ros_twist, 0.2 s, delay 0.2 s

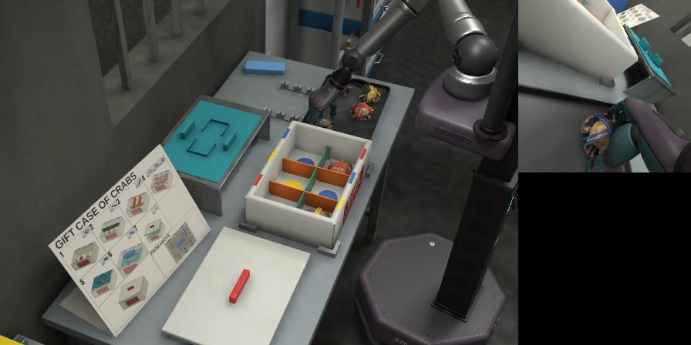R 497 37 19, 10 -4 -99, 34 94 0, 58, tips 15 -3 125, 15 97 126, 6 44 72, -10 41 64, -21 40 58. Base. Camera -289 1613 1429, 40 -61 -69, -83 -55 0

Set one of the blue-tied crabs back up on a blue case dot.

twist: {linear: {x: 0.002, y: 0.004, z: 0.126}, angular: {x: 0.00, y: 0.00, z: 0.17}}
gripper: {position: 0.043}
thumb: {thumb_x: 0.000, thumb_y: 0.000, thumb_z: 0.000}
index: {index_x: 0.000, index_y: 0.000, index_z: 0.000}
middle: {middle_x: 0.000, middle_y: 0.000, middle_z: -0.005}
ring: {ring_x: 0.000, ring_y: 0.000, ring_z: -0.007}
little: {little_x: 0.001, little_y: 0.003, little_z: -0.007}
cmd_vel: {linear: {x: 0.000, y: 0.000}, angular: {z: 0.00}}
